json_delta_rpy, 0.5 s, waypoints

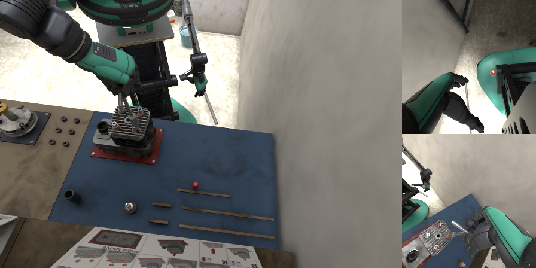R 451 -78 1126, -1 -13 -99, 7 99 -13, 3, tips 15 36 124, 23 54 125, 7 53 125, -10 42 57, -22 41 52. L 73 212 636, -60 -27 -76, -63 -43 65, 96, tips 15 12 123, 21 -106 124, 4 -106 125, -13 -107 122, -28 -104 102. Base. Camera 811 -29 1522, -44 20 -87, 31 95 6

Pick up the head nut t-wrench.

{"right": {"position": {"x": 0.3, "y": -4.0, "z": -3.0}, "rotation": {"roll": 0.0, "pitch": 0.0, "yaw": 2.0}, "grip": 0.00, "thumb": {"thumb_x": 0.2, "thumb_y": 6.0, "thumb_z": -1.5}, "index": {"index_x": -0.5, "index_y": -2.9, "index_z": -1.3}, "middle": {"middle_x": -0.5, "middle_y": -3.4, "middle_z": -1.7}, "ring": {"ring_x": -0.2, "ring_y": 0.3, "ring_z": -0.2}, "little": {"little_x": 0.9, "little_y": -0.2, "little_z": 0.6}}, "left": {"position": {"x": -0.1, "y": 0.0, "z": 0.0}}, "base": {"forward": 0.1, "left": 0.0, "turn_left": 0.0}}
